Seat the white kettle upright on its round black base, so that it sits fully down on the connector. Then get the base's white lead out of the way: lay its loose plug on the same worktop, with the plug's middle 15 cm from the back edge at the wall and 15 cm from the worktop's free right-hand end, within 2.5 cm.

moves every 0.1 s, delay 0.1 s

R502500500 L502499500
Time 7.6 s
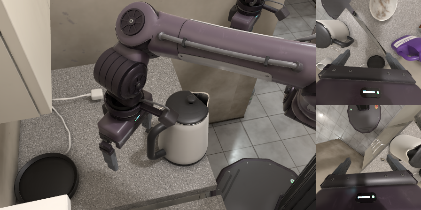C551 R559651427500600500447500415110e613566482 L486642338500600500447500415110e560567317

L502499500500501501500
L502500501500503503500
L502501501501507506500
L501502501502510509497
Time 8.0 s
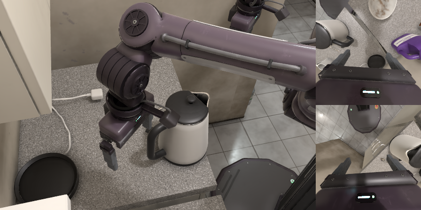C551 R559651427500600500447500415110e613566482 L486642338497600500444499417110e561568316

R502499500 L501502503502513511500
L502502503502514512495
L502502503502514513500e516520474
L501502504502514513500e513525473
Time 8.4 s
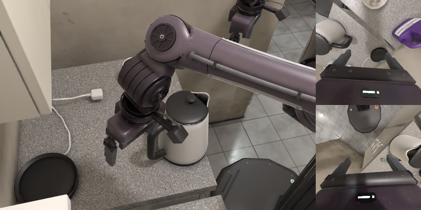C551 R559651427500600500447500415110e613566482 L486643339481598506429491430105e569573306

L501502504502514512500e513524476
L501502503501514512500
L502501504501514512500
L503501504502514512496
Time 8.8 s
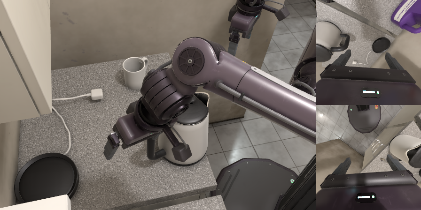C551 R559651427500600500447500415110e613566482 L486645340465593514419478446105e576583295

L503501504502514513500
L502501503502513513495e517528485
L502501503502513512500e514530486
L502501504502514512500
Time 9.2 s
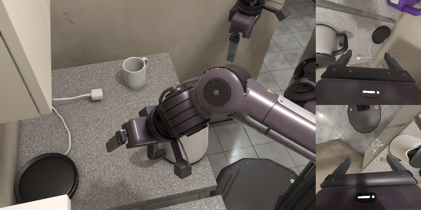C551 R559651427500600500447500415110e613566482 L486645342452584526415463463100e585593289

L503501504502514512500
L504501505502514512497e516525492
L504501505502514512500e513529492
L503501504502514512500
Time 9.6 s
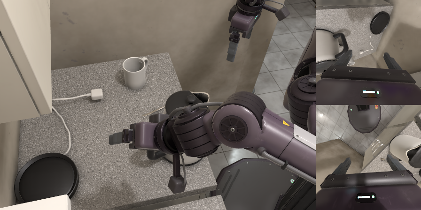C551 R559651427500600500447500415110e613566482 L487646344445573540417448480097e593604285

L504501504502514512500
L504500504502514512497e511524497
L505500504502514513500e509527498
L505501505502514513495e509520500
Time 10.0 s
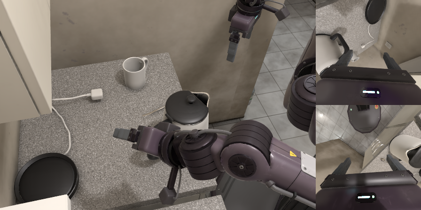C551 R559651427500600500447500415110e613566482 L488647345442561555426433495094e599614283

L507504506501514512500
L510508507501514512493
L514512509502514512500
L517515510502514512492
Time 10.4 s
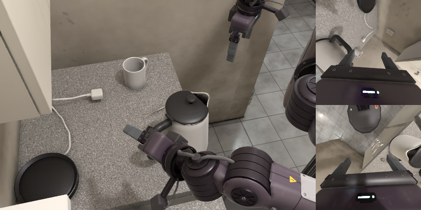C551 R559651427500600500447500415110e613566482 L491650348445549568440420508082e604621284

L518516511502514512500
L518517511502514512493
L518517510502514513500
L518517510502514513493
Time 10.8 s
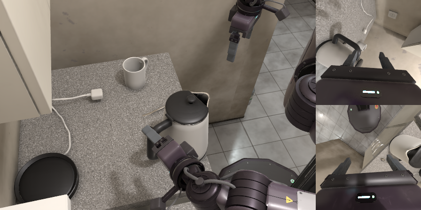C551 R559651427500600500447500415110e613566482 L498658353454536581459411517067e609625285

L518517510502514512500
L517516509502513511497
L514513507501510509500
L510509506500507506500
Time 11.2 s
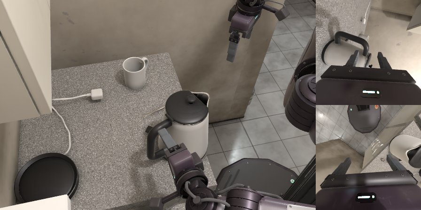C551 R559651427500600500447500415110e613566482 L505665356465526590479404520057e608625285

L507505503500504503500
L503501501500502501500
hold
hold
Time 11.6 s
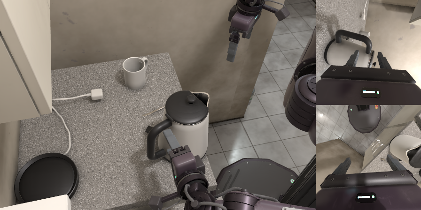C551 R559651427500600500447500415110e613566482 L507667358469525592484403521057e606625284

hold
hold
L502499501
L503498501
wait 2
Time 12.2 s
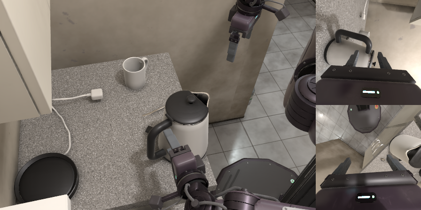C551 R559651427500600500447500415110e613566482 L507667358469525592484403521057e606625284

hold
L499501507
L497503515
L494505523e484510496
L491506528e479514496
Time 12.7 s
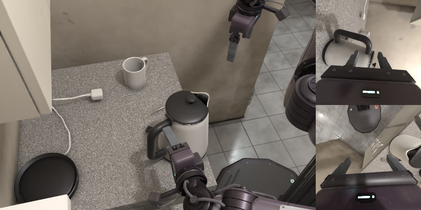C551 R559651427500600500447500415110e613566482 L506668361469525592484403521057e604625283

L492505527e478510495
L494504522
L497503515
L499501509
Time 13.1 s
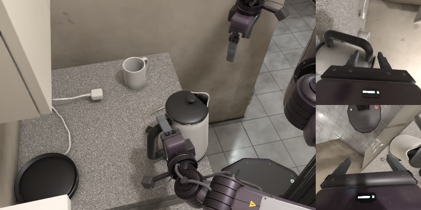C551 R559651427500600500447500415110e613566482 L502671372469525592484403521057e595630282

hold
L501499501
L501499500500499500460
L501499500500500500460
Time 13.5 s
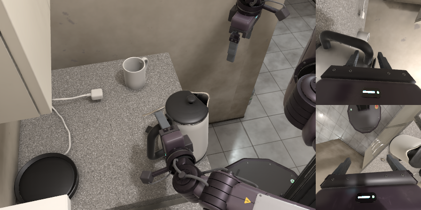C551 R559651427500600500447500415110e613566482 L502671374469525592484403521057e593630281

L502499500500500501460
hold
L501499500500500500500
L501499501500500500460
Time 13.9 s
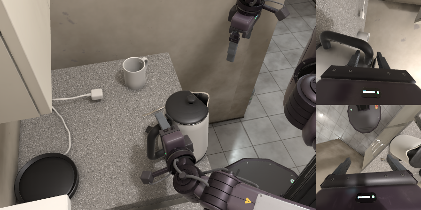C551 R559651427500600500447500415110e613566482 L502671374468524592485403520044e594630281

L501499501500500500470
hold
hold
hold
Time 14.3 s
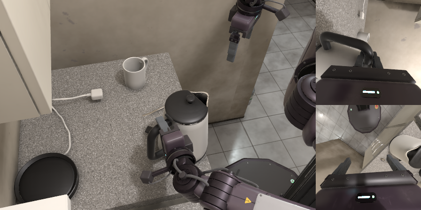C551 R559651427500600500447500415110e613566482 L501671374468525592486403521024e593630281

hold
hold
L502494501502500497500
L502488501502500496500
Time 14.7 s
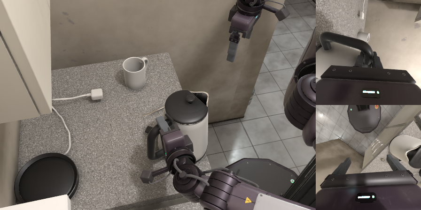C551 R559651427500600500447500415110e613566482 L501671374468525592486403522024e594630281

L502477501504500496500
L503469501506500496500
L504470500506500496500e506507501
L503479500505500496500
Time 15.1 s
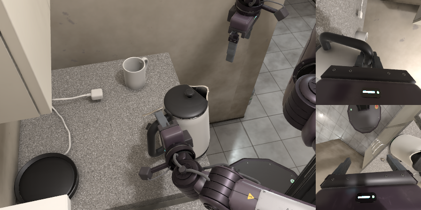C551 R559651427500600500447500415110e613566482 L501664374470525592482404520024e595630282

L501488501
L501494501
hold
L503496500503500497500
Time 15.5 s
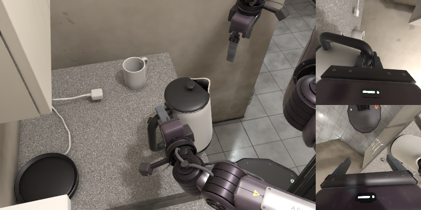C551 R559651427500600500447500415110e613566482 L501660374470524592481404518024e596631282

L503496500504500496500
hold
hold
L498496498503497497500
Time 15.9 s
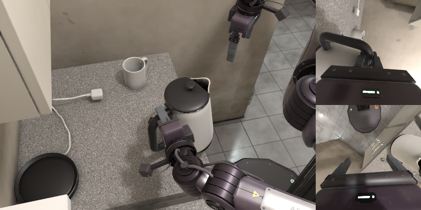C551 R559651427500600500447500415110e613566482 L502660374470523593479404517024e597631282

L493496496503494497500
L487496493503489498500
L481496489502485498500
L478496487502483497500
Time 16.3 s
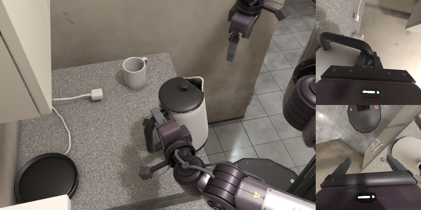C551 R559651427500600500447500415110e613566482 L497660372461523589478404515024e598632282

L477496487502483497500e499509501
L477496487502482498500e498509501
L477495486502482498500e497507500
L478495486502482498500e492506500
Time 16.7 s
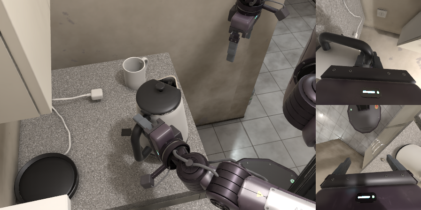C551 R559651427500600500447500415110e613566482 L486660367438524575475404510024e599634282

L478495486502482498500e490506499
L478495485502483499500e487506499
L478494485503483499500e485504498
L478494485503482499500e482505498
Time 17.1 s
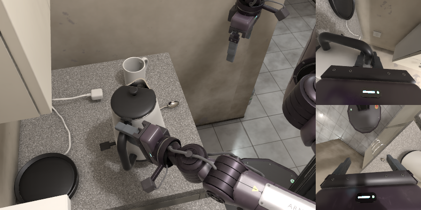C551 R559651427500600500447500415110e613566482 L475660360420526554472404504024e595636282

R502499501 L478494486502482500500e477505499
L478494486502482500500e474503499
L479494485503482500500e473502500
L480494485503482501500e471501501
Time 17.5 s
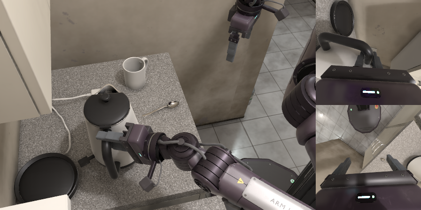C551 R559651427500600500447500415110e613566482 L464660353408527529471404499024e586638281

L480493485503483501500e469498502
L480493486503483501500e467499504
L480492486502482502500e464496506
L481494486502482502500e463494509
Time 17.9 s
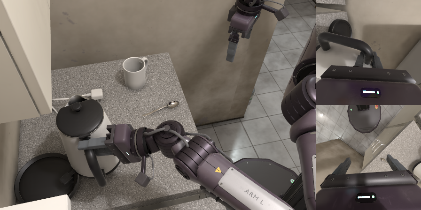C551 R559651427500600500447500415110e613566482 L454660346404527502473404492024e572637282

L481495486502483501500e464495510
L481495486502483501500e464496512
L480494487502484502500e463494514
L479496490502486502500e462486517
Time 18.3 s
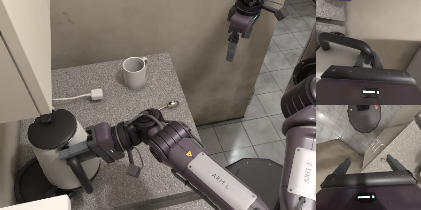C551 R559651427500600500447500415110e613565482 L444660339407527474475404487024e555635287

Re499502497 L479499492502489502500e463480520
L483499495502493502500e472480518
L489503499502495502500e480490513
L496507502e487495509
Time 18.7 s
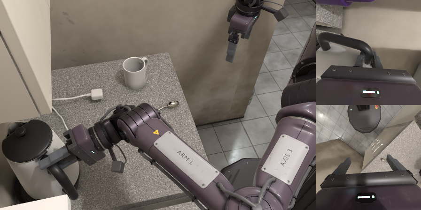C551 R559651427501600500447500415110e613566482 L434662334413527459478404485024e540628295

L498510503e491500506
L500509504e496503502
L501500503e499501501
L502499501
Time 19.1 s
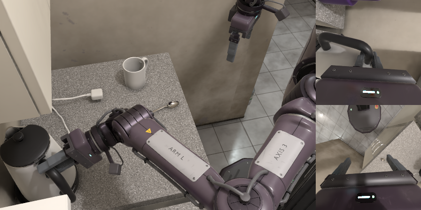C551 R559651427500600500447500415110e613565482 L432666335414526456479404484024e537627297

hold
hold
hold
L501494501
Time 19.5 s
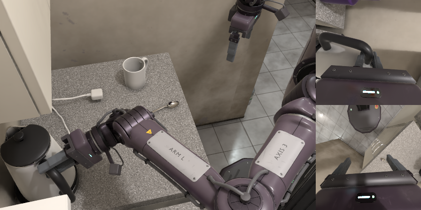C551 R559651427500600500447500415110e613566482 L432667335414526456479404484024e537627297

L499492500
L497491500
L498492500
L500495501
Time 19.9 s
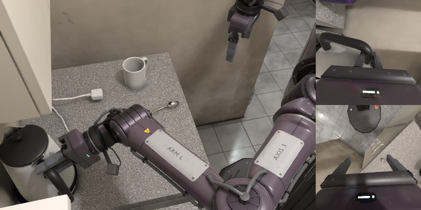C551 R559651427500600500447500415110e613566482 L431666334414528457477404484024e537627298

L502497502502500504500
L503498502
L503498502
hold
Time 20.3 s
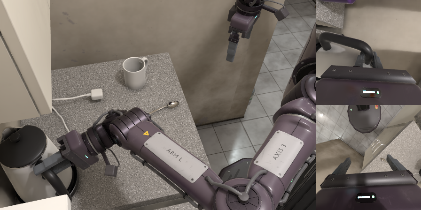C551 R559651427500600500447500415110e613566482 L430667334414526457479404484024e537627297

hold
hold
L501500501499500503531
hold
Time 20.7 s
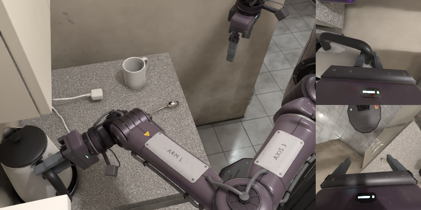C551 R559651427500600500447500415110e613566482 L430667334414526456480403484024e537627297

hold
hold
hold
L503500500501500500500
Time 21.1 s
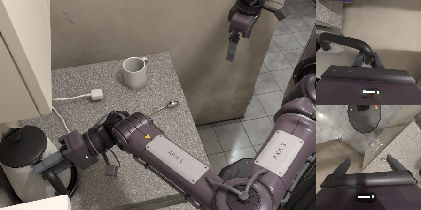C551 R559651427500600500447500415110e613566482 L430667334413523456482403485044e537627297

hold
L501499501
hold
hold
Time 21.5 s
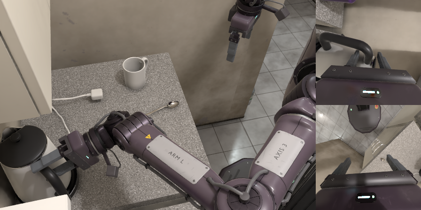C551 R559651427500600500447500415110e613566482 L430667334413524456482403484055e537627297

L502499500
hold
hold
L502499500500500500460
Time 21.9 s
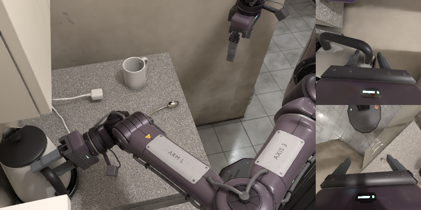C551 R559651427500600500447500415110e613566482 L430667334413524456482403484055e537627297

L502498500500500500460
L501498501500500500460
hold
L502499500500500500460
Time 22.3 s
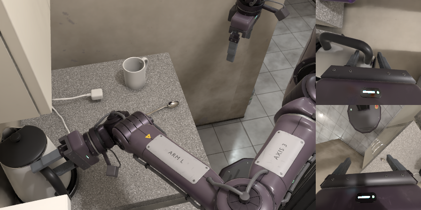C551 R559651427500600500447500415110e613566482 L430667334413524456482403484051e537627297

L502499500500500500464
hold
L502499500500500501500
L502497500
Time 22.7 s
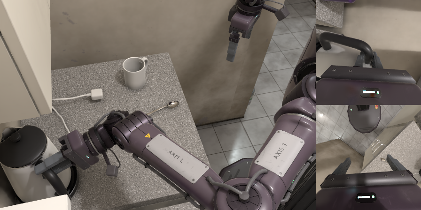C551 R559651427500600500447500415110e613566482 L430667334413524456481403484024e537627297

L503495500
L503494501
L504494501
L504495501
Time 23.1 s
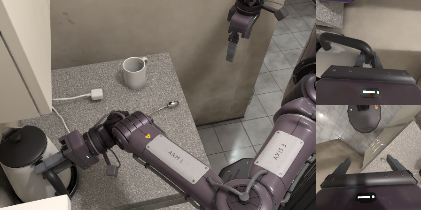C551 R559651427500600500447500415110e613566482 L430667334413524456481403485024e537627297

L504497501
L503498501
L503499502
L502499502501500501531
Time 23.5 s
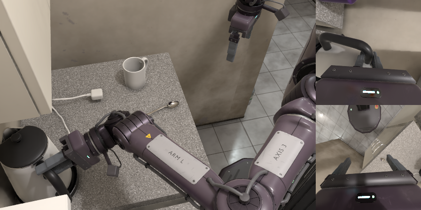C551 R559651427500600500447500415110e613566482 L431667334413524456481403485024e537627297

hold
hold
hold
hold
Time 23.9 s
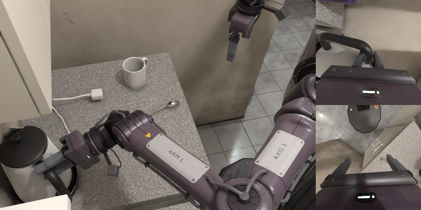C551 R559651427500600500447500415110e613566482 L431667334413524456481403484037e537627297

hold
hold
L502499500
hold
hold
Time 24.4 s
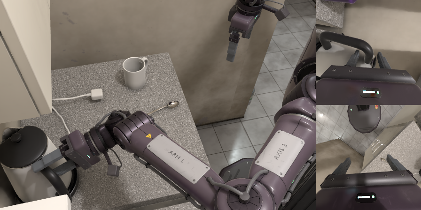C551 R559651427500600500447500415110e613566482 L431667334413524456482403484055e537627297

L509497504
L516495508499500500503
L520494512499501500500
L523493515499501499500
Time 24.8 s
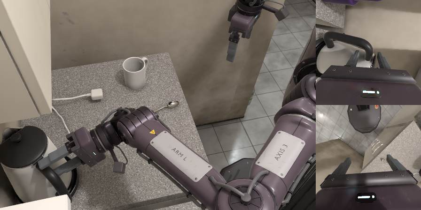C551 R559651427500600500447500415110e613566482 L436666338413523457482403485056e537627297

L523492516499502498500
L518493522496505496500
L512495527493508494500
L506497531492511492500
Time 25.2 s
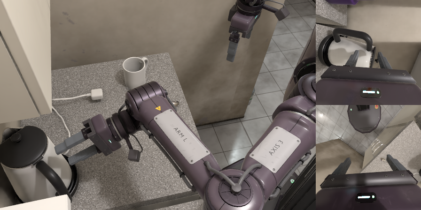C551 R559651427500600500447500415110e613566482 L444664346411525461476403490058e533626301

L503498531491512491500
L502498532491513491500
L502498532491513490500
L502498532490513490500
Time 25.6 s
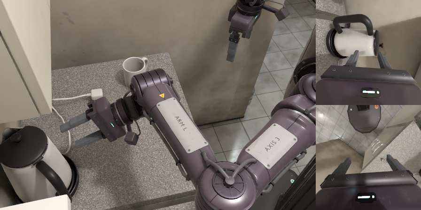C551 R559651427500600500447500415110e613566482 L444663359409533474463407509058e530625304

L502498532490514491500
L503498532491514491500
L503498532491513491500
L503499532491513491500
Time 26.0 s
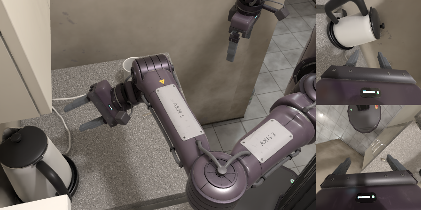C551 R559651427500600500447500415110e613566482 L445663373411544487455417531058e526624308

L503499531491513490503
L503498531491513490500
L503498531491513491500
L503499530491513491500
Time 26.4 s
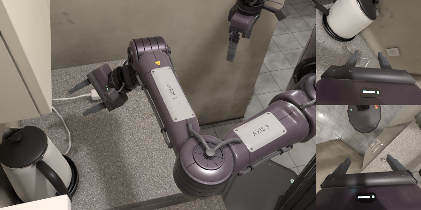C551 R559651427500600500447500415110e613566482 L445663387417555497451430552061e521622315

L504499530491513491500
L504499531490514491500
L504499530490514490500e490485526
L504498530491513490500e492480527
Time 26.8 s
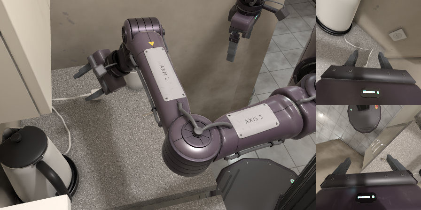C551 R559651427500600500447500415110e613566482 L446663400426567505455446571061e516619324

L504497530491513491500e494478528
L504499530491513491500e495478531
L504498529491513491500e497476534
L504498529491513491500e499477536
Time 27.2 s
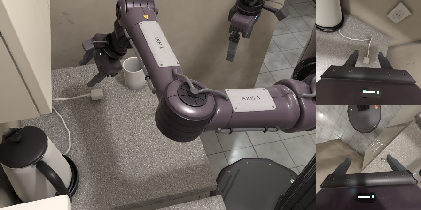C551 R559651427500600500447500415110e613566482 L447663414438578508465463586061e514609337

L504498529491513491500e501478539
L504499527491512491500e502484540
L504498525492511492500e503489540
L504498519494509494500e504492532
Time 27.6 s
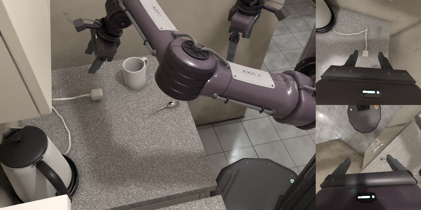C551 R559651427500600500447500415110e613566481 L449663427453588507480482596061e514599357

L503498512496506496500e503495522
Le501498512
L502499501
hold
